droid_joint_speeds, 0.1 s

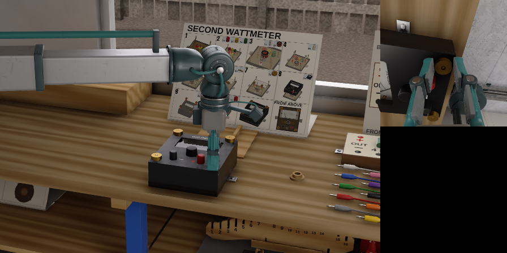R joints -23 89 240 240 0 -89 15, 913 371 85, 0 0 -100, 14 -99 0, 29. Torso joints 607. Base. Camera 1167 -916 702, -22 90 -38, 97 24 1

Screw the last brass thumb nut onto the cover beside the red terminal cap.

[0.00, 0.00, 0.000, 0.000, 0.00, 0.00, -2.32, 0.70, 0.000, 0.000, 0.000, 0.00]
